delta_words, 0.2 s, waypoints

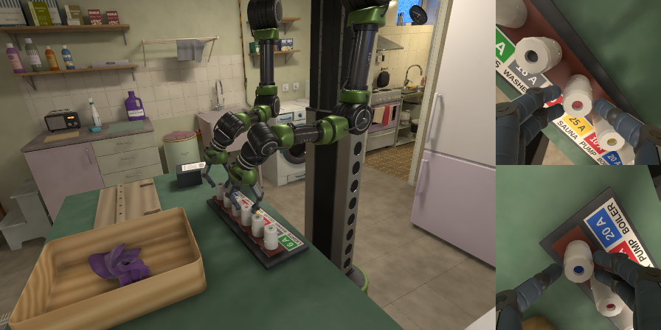R -139 433 889, 2 100 1, 100 -2 -4, 36, tips 0 -27 145, 12 25 146, -12 26 147. L -38 434 712, 1 100 0, -97 1 26, 35, tips 0 27 144, 12 -28 147, -12 -23 146. Base. Camera 529, -3 38 93, 100 7 0

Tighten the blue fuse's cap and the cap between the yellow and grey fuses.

R down 1 tipnear 1 ccw 34 open 3t500500500i500503500m500502500 L left 1 away 1 ccw 19 close 1t500499500i500500500m500500499 B500500500
